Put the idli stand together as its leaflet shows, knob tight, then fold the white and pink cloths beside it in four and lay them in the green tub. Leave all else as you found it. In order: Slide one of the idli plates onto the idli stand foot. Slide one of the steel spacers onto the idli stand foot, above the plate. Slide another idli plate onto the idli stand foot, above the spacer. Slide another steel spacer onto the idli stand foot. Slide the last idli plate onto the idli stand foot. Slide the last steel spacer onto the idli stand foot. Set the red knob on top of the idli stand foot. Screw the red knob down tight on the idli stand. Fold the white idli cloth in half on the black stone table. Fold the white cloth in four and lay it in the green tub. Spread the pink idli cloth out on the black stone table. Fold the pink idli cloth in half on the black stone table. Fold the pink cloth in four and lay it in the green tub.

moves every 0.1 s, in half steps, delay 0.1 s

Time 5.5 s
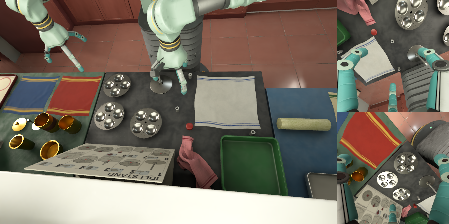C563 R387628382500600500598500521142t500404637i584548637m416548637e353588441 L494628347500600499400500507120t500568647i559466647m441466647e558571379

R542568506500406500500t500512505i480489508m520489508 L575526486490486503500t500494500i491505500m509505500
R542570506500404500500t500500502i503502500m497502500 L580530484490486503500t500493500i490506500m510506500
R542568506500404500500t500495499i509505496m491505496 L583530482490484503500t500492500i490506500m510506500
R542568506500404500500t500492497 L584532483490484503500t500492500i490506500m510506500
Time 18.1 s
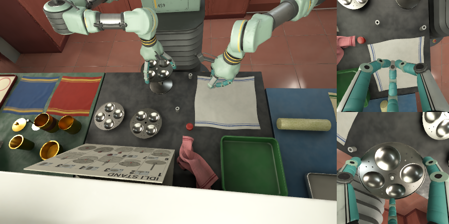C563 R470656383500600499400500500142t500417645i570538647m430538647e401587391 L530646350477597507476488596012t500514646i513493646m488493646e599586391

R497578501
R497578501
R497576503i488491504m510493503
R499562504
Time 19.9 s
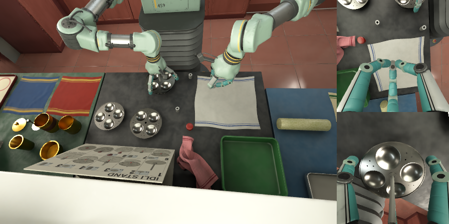C563 R470677383500600499400500500142t500411643i576542644m425541644e402602388 L530646350477597507476488596012t500514646i513493646m488493646e599586391

Rt500499499m498503498
hold
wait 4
R499474502t500497497i503502497m496502497
R499448502500498500500 L494496504
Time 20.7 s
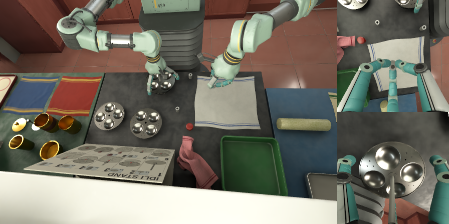C563 R470677383500600499400500500142t500409641i579545641m422545641e402602388 L530646350477597507476488596012t500514646i513493646m488493646e599586391

R499416502500496500500t500497498 L478496514
R499396504500494500500 L454496528
R499384502500492500500 L423496545
R494382500 L397496557
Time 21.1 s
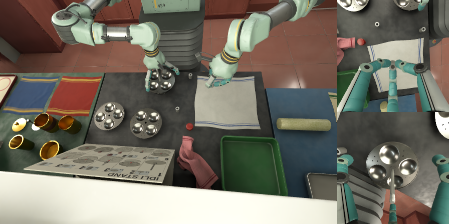C563 R470666383500600499400500499142t500405638i582547638m418547638e401594389 L527646352477597507476488596012t500514646i513493646m488493646e597586390

R472402484500492500500 L381496566
R444428466500492500500 L375498573m512509493e421488459
R413462446502492501500 L372496574e411490458
R394486433500492500500 L373496572
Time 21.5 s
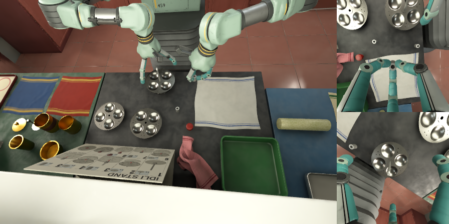C563 R467649381500600499400500494142t500405638i582547638m418547638e398582393 L509645362477597506476488596012t500514646i513493646m488493646e588585384

R384504425500492500500 L378496569
R383514423500492500500 L384498565
R381526422500492500500 L391498563
R381534422500492500500 L398496560
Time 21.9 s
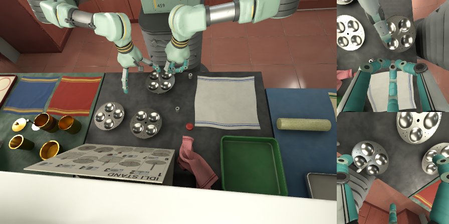C563 R448648369500600500401500489142t500405638i582547638m418547638e386582401 L488645373478597506476488596012t500514646i513493646m488494646e571583378

R381544422499492502500 L416496551
R381548422499492502500 L435496541
R385552423497492501500 L462498525
R391554425497492501500
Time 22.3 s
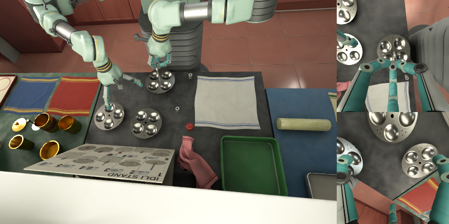C563 R428655355500600501401500485142t500405638i582547638m418547638e379586405 L472645382478597506476488596012t500514646i513493646m488494646e556583375

R407564438497492501500
R428570451499492502500
R452570468499494502500
R471558481499494502500
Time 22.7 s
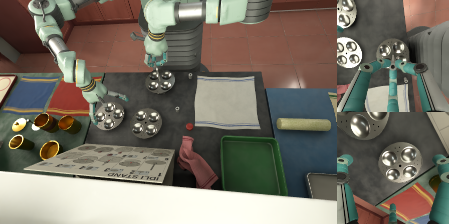C563 R411666343501600500402501480142t500405638i582547638m418547638e377593404 L470645383477597506475488596012t500514646i513493646m488494646e553583374

R486536491
hold
hold
hold
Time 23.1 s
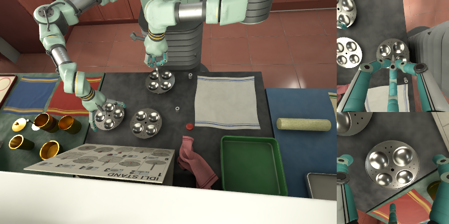C563 R406674340500600500403500478142t500405638i582547638m418547638e378598403 L470645383477597507476488596012t500514646i513493646m488494646e553583374

hold
hold
R506496502
L504498501
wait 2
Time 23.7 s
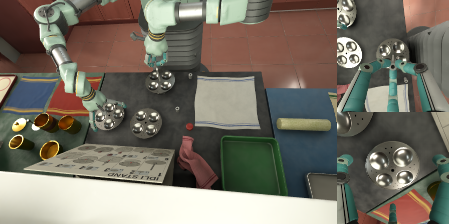C563 R407674340500600500403500478142t500405638i582547638m418547638e378598403 L470645383477597507476488596012t500514646i513493646m488494646e553583374

hold
hold
L503510503498500499500
L505520504497500497500
L507526505
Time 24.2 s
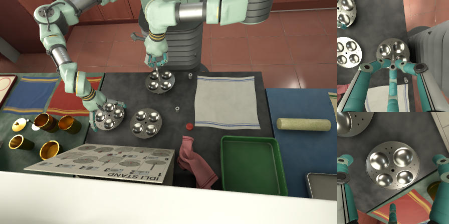C563 R407674340500600500403500478142t500405638i582547638m418547638e378598403 L470646383478597506475488596012t500514646i513493646m488494646e554583374

L506522502
L504516501
L502514501
hold
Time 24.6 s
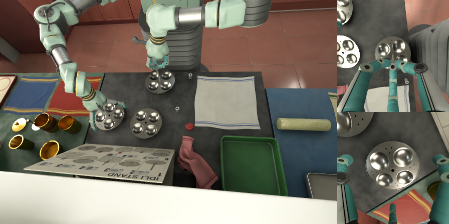C563 R407674340500600500403500478142t500405638i582547638m418547638e378598403 L471650383479598505475489596012t500514646i513493646m488494646e553585374

hold
hold
hold
L503520503
L503542503
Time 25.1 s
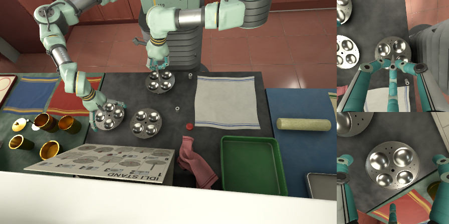C563 R407674340500600500403500478142t500405638i582547638m418547638e378598403 L471651383479598505475489596012t500514646i513493646m488494646e553586374

L503566503
L502574501i487509492m513507493
L502578501
L501574503
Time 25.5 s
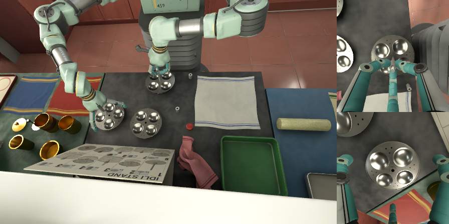C563 R407674340500600500403500478142t500405638i582547638m418547638e378598403 L471662383479598505475489596012t500514646i513493646m488493646e552592372

L501560503
L503544503
hold
L502508501
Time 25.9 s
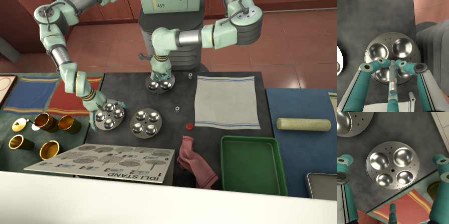C563 R407674340500600500403500478142t500405638i582547638m418547638e378598403 L471673383479598505475489596012t500514646i513493646m488493646e551599372

L502500501
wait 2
R504510501
R504524499
R504534499 Lt501488494i486508492m512509492
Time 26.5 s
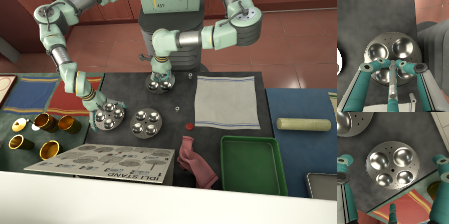C563 R407675340500600500403500478142t500405638i582547638m418547638e378598403 L471673383479598505475489596012t500514646i513493646m488493646e551600371

R504534499
R504532501498500499500
R503528503
R501518503
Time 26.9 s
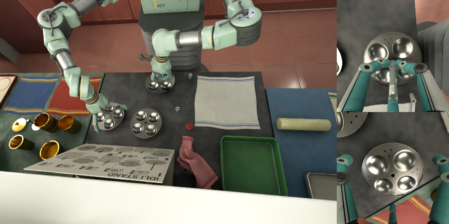C563 R407681340500600500403500478142t500405638i582547638m418547638e379602402 L471673383479598505475489596012t500514646i513493646m488494646e551600371

hold
hold
hold
Rt500506504i498499502m503498503
Rt500513508i492496507m510495507
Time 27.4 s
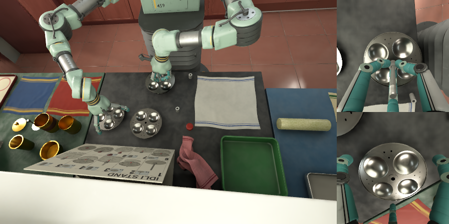C563 R407684340500600499402500478142t500405638i582547638m418547638e379604402 L471673383479598505475489596012t500514646i513493646m488494646e551600371

Rt500513507i491495507m510494507
Rt500510504i490494506m511494505
Rt500506501i488493503m510494503
Rt500498499i490494502
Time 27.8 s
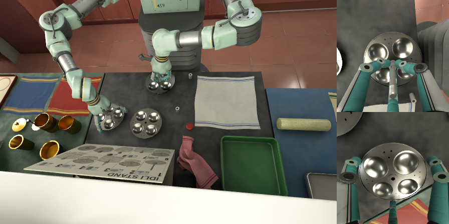C563 R407684340500600499402500478142t500419646i574542645m428542645e379604402 L471673383479598505475489596012t500514646i513493646m488494646e551600371

Rt500496498i498499501m507496503
Rt500505502i490495505m516492506
Rt500514504i481490507m523488506 Li487509492m513507492
Rt500516505i478488507m522488505
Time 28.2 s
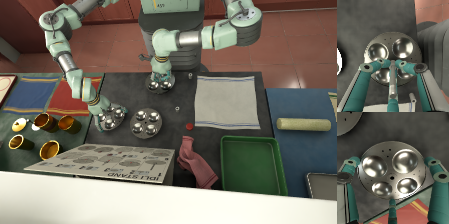C563 R407684340500600499402500478142t500416645i571540646m432538647e379604402 L471673383479598505475489596012t500514646i513493646m488494646e551600371

Ri479488506
Rt500516504
hold
Ri480487505m520488504
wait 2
Lt500494497i493505497m506504497
Lt500501500i499500500m501500500
Rt500517505i481486506m519488505 Lt500501500i501499500m499499500
Lt500502500i502499500m498499500
Lt500503500i503498500m497498500
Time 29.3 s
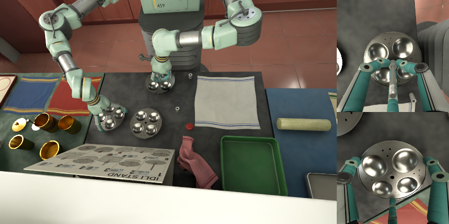C563 R407683340500600499402500478142t500417645i571539646m433537647e379604402 L471673383479598505475489596016t500516646i514492646m487492646e552600371

Rt501517505m518487504 Lt500508500i507496500m493496500
Lt500511500i509494500m490494500
Li508495500
Lt500505500
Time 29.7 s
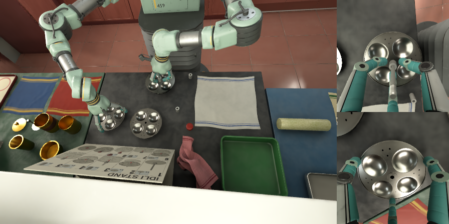C563 R407683340500600499402500478142t500417645i571539646m433537648e379604402 L471673383479598505475489596034t500526646i522488646m479488646e551600371

Rt501518505i481486506m517488504 Lm497498500
hold
hold
R503486503t501519505i482485505m516487504 L501486503499486497500
R504466506500504500500 L501464503501462492500
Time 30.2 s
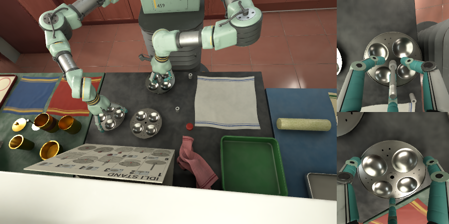C563 R407683340500600499402500478142t500417645i571538647m433537648e379604402 L471673383479598505475489596041t500529646i525486646m475485646e551600371

R511440512500506500500 L501440503503438486500
R518416521500508500500t501519505 L501424504505420485500
R530402536500510500500t501519505 L501418504506412483500
R543400553500510500500t501519505i483485505m515488503 L501416504506408483500
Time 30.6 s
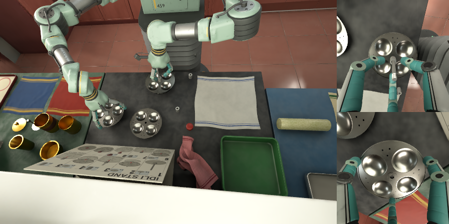C563 R409674342500600499402500481142t500417645i571538647m433536648e378599403 L471664383485599501442491581042t500529646i525486646m475485646e549594372

R556402569500512500500t501519505 L500416500505406480500
R563408579500512500500t502519505 L501420498507406481500
R569414586502512501500t502519505 L507434486506406483500
R572424591502512501500t502519505m514488504 L517456470503406491500
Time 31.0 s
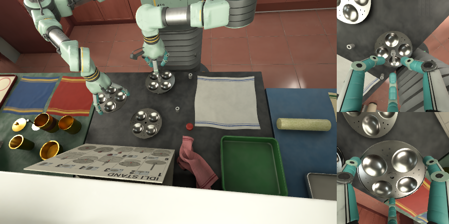C563 R418658353500600499401500488142t500417645i571538647m433536647e375589408 L471651383496600499408497539042t500529646i525486646m475485646e543584374

R576438592502512501500t502520505 L528476450502406494500
R576456592500512500500t502520505 L535492436500406500500
R574472590501510498500t502520505 L540498429500406500500
R573486589501510498500t502520505 L540502429500406500500
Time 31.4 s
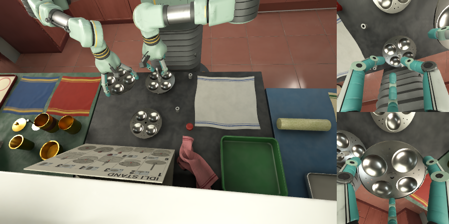C563 R430648369500600499400500495142t500417645i571538647m432536647e374583410 L475647374500600500401500484042t500529646i525486646m475485646e545582374

R564492582503510499500t502520505m513488504 L540504429500406500500
R555496568t502520505i484485505 L537508430500404500500
R537498547502506501500t502520505m513488503 L537514432498404499500
R521498524t502520505 L535522438498406499500
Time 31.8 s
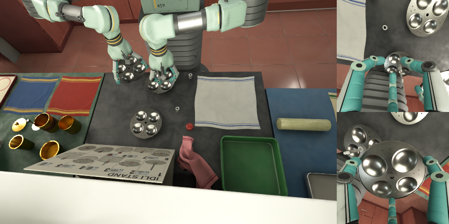C563 R440647382500600500400500500142t500417645i571538647m432536647e376582409 L482648362500600500425500434042t500529646i525486646m475485646e551585374

R509498512t501519505 L532534445498406499500
Rt501519505 L527546452499406502500e512554491
Rt501520505 L523556457499404502500e513566492
Rt501520505 L522564461500404500500
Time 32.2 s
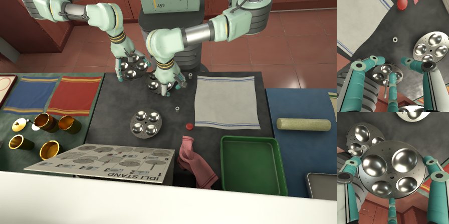C563 R442648384500600500400500501142t500417645i571538647m432536647e377582408 L487654352500600500471500404042t500529646i525486646m475485646e554590373

Rt501520505 L520570467500406500500
R502496501t501519505i484484505 L517572470498406499500
Rt501519505m512489504 L515570476498410499500
Rt501519505 L512562479498418499500
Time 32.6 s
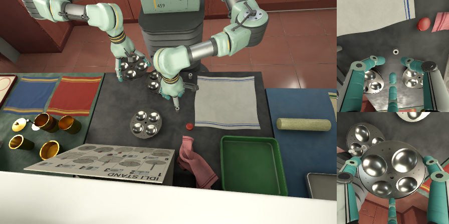C563 R442648384500600500400500501142t500417645i571538647m432536647e377582408 L490666346500600500526500403042t500529646i525486646m475485646e555602372

Rt501520505 L509548486500438500500
Rt501520505i485484504 L506526494499464502500
Rt501520505
Rt501519505 L502498501
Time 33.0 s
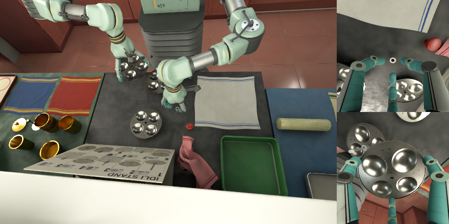C563 R442648383500600500400500501142t500417645i571537647m432536647e377582408 L491674343500600500557500418042t500529646i525486646m475485646e555610372

Rt501519505
Rt501519505
R512498502t501519505m512490503
R531498502t501519505
R554498502t501520505
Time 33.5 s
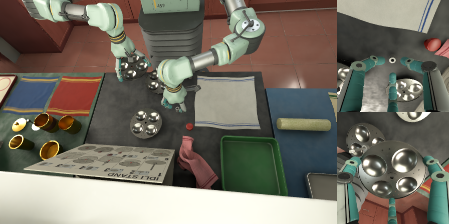C563 R443648384500600500400500501142t500417645i572537646m432536647e377582408 L491674343500600500557500418042t500529646i525486646m475485646e556610372

R571498502t501519505
R582500503t501519505
R583500504t501519505
R583500504t501519505
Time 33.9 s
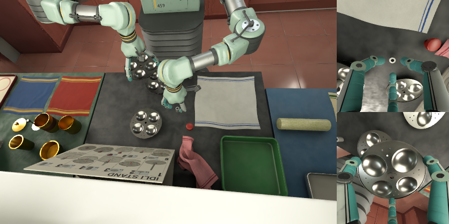C563 R454648384500600500400500501142t500417645i572537646m432536647e385582401 L491674343500600500557500418042t500529646i525486646m475485646e556610372

R582500503498502499500t501519505
R569506503t501519505
R550514503t501519505
R529516502t501519505
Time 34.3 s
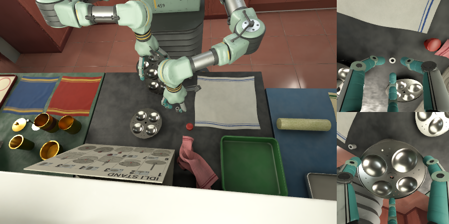C563 R467649384500600500400500502142t500417645i572537646m432536647e397582394 L491674343500600500557500418042t500529646i525486646m475485646e556610372

R512512502t501519505
Rt501519505
Rt501519505
Rt501519505
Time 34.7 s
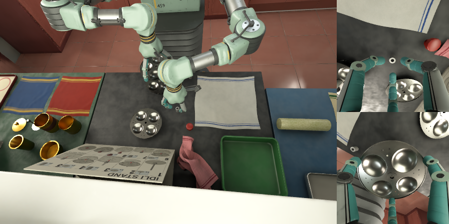C563 R470651384500600499400500502142t500417645i572537646m432536647e401584391 L491674343500600500557500418042t500529646i525486646m475485646e556610372

Rt501519505
Rt501519505
Rt501519505
Rt501519505
R499498504t501519505
Rt501519505
Rt501519505
Rt501519505
Rt501519505
Rt501519505
R502502501t501519505
R502508501502500501500t501519505
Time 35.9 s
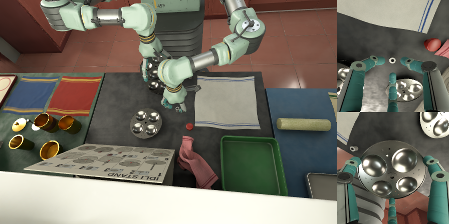C563 R469651384500600500400500502142t500417645i572537646m432536647e400584392 L491674343500600500557500418042t500529646i525486646m475485646e556610372

R502514501t501519505
R502514501t501519505
Rt501519505
R499502502t501519505
